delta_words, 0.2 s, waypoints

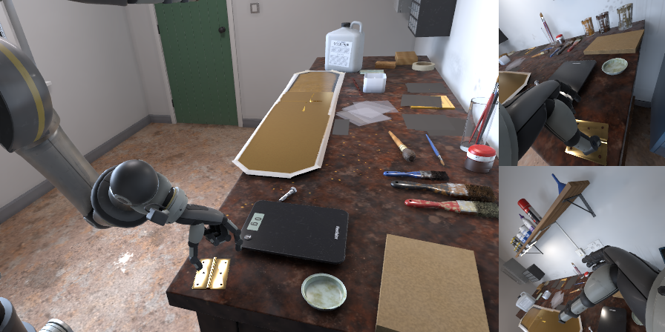R -91 -30 356, 22 16 96, 97 0 -22, 81, tips 13 -10 103, 18 89 104, 3 90 105, -11 90 102, -24 88 86. L -87 427 449, 17 95 -27, -86 1 -51, 45, tips 12 0 102, 13 -79 103, 6 -36 62, -8 -34 56, -18 -33 50. Camera 481, -4 48 88, 100 8 0

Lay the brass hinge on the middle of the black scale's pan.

R right 0 tipaway 0 L left 3 down 6 away 3 tipaway 7 cw 14 tipleft 3 open 1t499501500i500500500m500500500r500500499l500500500
